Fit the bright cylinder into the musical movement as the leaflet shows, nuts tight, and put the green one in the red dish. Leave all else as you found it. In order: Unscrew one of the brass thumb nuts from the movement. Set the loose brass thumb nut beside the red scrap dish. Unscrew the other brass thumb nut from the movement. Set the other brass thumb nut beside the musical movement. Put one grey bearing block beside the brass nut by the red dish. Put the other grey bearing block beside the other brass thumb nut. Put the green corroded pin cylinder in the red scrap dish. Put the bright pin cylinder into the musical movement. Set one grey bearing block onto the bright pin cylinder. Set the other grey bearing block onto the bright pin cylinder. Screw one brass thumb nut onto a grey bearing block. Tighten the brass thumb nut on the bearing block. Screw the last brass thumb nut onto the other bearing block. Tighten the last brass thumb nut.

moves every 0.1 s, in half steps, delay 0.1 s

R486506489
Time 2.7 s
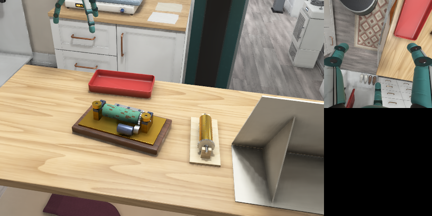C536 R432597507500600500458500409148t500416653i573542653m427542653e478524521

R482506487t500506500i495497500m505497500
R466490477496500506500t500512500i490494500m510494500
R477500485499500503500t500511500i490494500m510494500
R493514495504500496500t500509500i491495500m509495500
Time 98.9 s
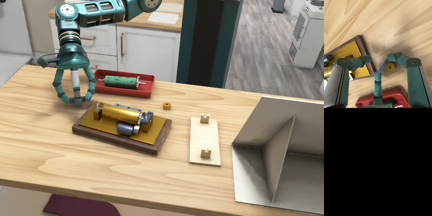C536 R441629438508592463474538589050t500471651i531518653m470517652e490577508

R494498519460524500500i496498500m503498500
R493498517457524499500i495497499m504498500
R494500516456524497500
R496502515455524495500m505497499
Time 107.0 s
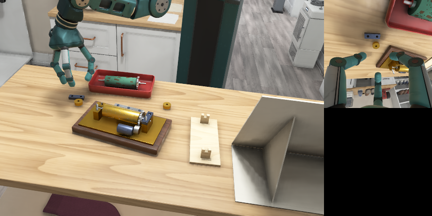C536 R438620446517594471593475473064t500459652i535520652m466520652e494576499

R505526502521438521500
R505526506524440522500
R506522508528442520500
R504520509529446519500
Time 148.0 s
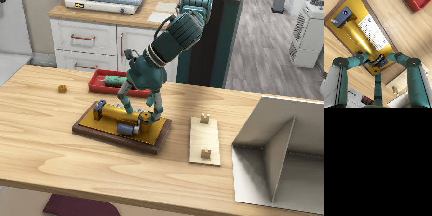C536 R487620414494600508599505510060t500464653i531518653m463521654e523570475

R479504493m507496498
R542500468
R570498497m501499499
R558502550
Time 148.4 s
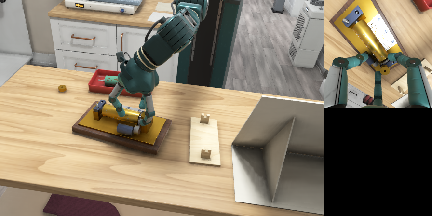C536 R490620412494600508599505510055t500464653i531518653m470518652e524569473

R511506537
R463504489
R430502480
R425504501m502499500
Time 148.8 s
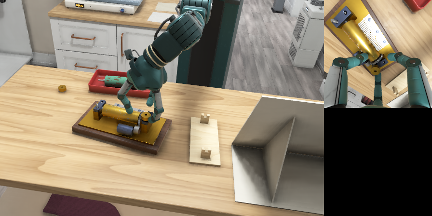C536 R487620414494600508599505510060t500464653i531518653m463521653e523570475

R479504493m507496499
R542500468
R570496497m502499500
R559502549
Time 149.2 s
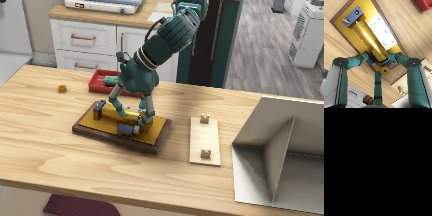C536 R490620411494600508599505510055t500464653i531518653m469518652e524569473

R511506537
R462504490m499500500
R431504482
R428504502
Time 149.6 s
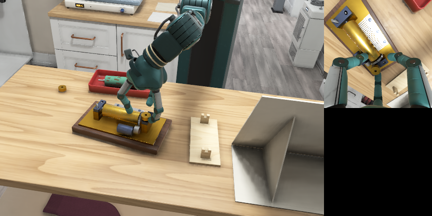C536 R489620414494600508599505510058t500464653i531518653m465520653e525572476

R478504491m507496499
R542500466m507496499
R570498497m502499500
R559502549
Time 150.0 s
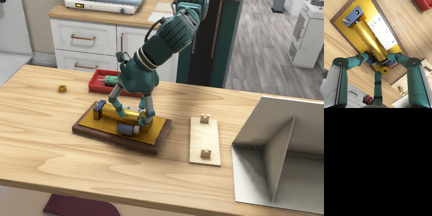C536 R490620411494600508599505510054t500464653i531518653m470517652e525569473

R509506538
R463504492
R431504482
R427504500
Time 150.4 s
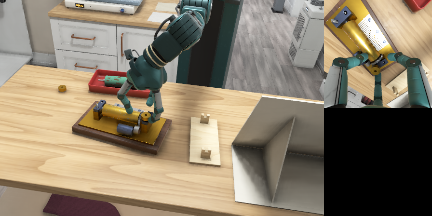C536 R489620414494600508599505510058t500464653i531518653m465520653e525572476

R478504491m507496499
R541500469m506497499
R570498497m502499500
R559502549
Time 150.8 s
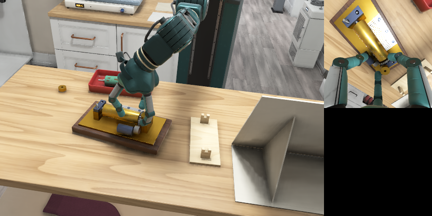C536 R488620411494600508599505510055t500464653i531518653m469518653e522568472

R511506537m499500500
R462504490
R431504482
R427504500
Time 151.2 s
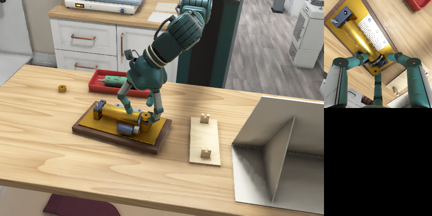C536 R489621414494600508599505510058t500464653i531518653m464521653e525572476

R478504491m507496499
R541500465m506496499
R562496468491500495500m502499500
R549500492483500488500
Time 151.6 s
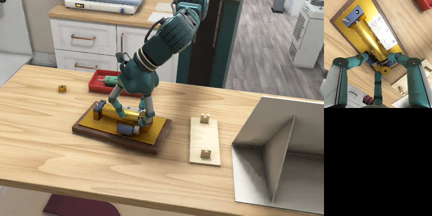C536 R488621410495600508599505510055t500464653i531518653m469518653e522568472

R523504507486500489500
hold
hold
hold
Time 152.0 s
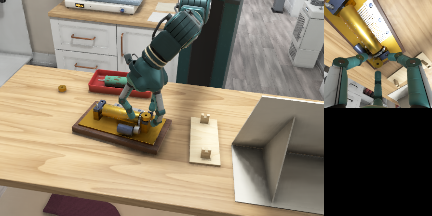C536 R492621410500600500600500509055t500464653i531518653m469518653e524572476

hold
hold
R502502499
hold
